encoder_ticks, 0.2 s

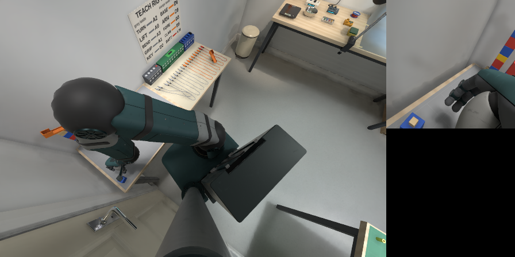R joints -61 36 134 -32 33, 263 422 862, -21 30 -93, 82 57 0, 46, tips 15 16 124, 21 77 125, 4 77 125. Torso joints 657. Base. Camera -16 138 1583, 28 -23 -93, -62 -78 0
1359,2456,3577,1684,2424,46,15,16,124,21,77,125,4,77,125,657,0,0,2048

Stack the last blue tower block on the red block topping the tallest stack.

1307,2483,3541,1689,2429,46,15,16,124,21,77,125,4,78,125,657,0,0,2048
